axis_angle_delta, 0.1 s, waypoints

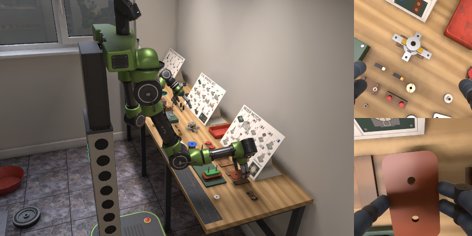R 587 -231 65, 14 1 -99, 2 -100 -1, 53, tips 0 -35 145, 12 36 146, -12 36 146. L 477 366 226, 41 13 -90, 41 -91 6, 108, tips 0 63 145, 12 -62 147, -12 -62 147. Base. Camera -198 -1322 1074, 31 83 -47, 94 -34 3

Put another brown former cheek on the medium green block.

right position: -2.6 1.9 3.3; rotation: -0.06 -1.00 0.00 1.7; gripper: 3.9; thumb: 0.0 0.8 -0.2; index: 0.0 -0.8 -0.1; middle: 0.0 -0.8 -0.1
left position: -0.1 0.0 -0.1; rotation: 0.55 -0.82 0.15 0.2; thumb: 0.0 0.0 0.0; index: 0.0 0.0 0.0; middle: 0.0 0.0 0.0
base: 0.0 0.0 0.0
